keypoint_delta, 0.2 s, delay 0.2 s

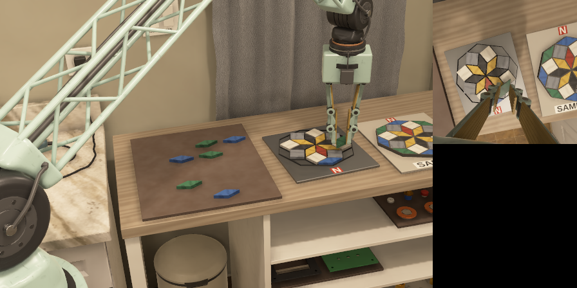R 296 725 1360, -1 100 0, 99 1 -14, 25. Camera 792, -3 48 88, 100 6 0

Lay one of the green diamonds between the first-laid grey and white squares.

R516515491509500498501499501
